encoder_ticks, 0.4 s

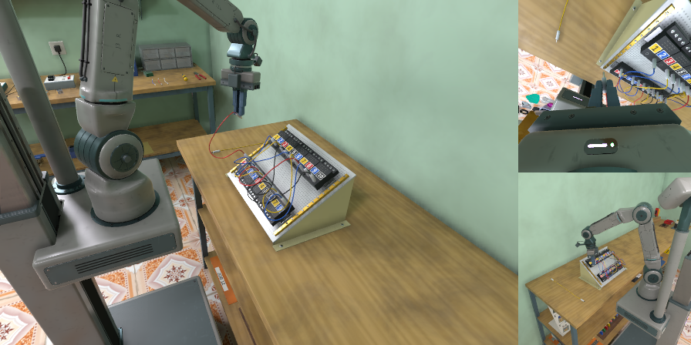R joints -29 12 -7 111 -2 65 -16, 428 145 221, -11 -10 -99, 63 -78 1, 8. Torso joints 485. Base. Camera 124 -675 564, 35 76 -55, 91 -41 1
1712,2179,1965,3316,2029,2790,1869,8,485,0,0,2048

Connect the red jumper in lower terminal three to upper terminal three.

1811,2281,1874,3202,2078,2964,1983,0,484,0,0,2048
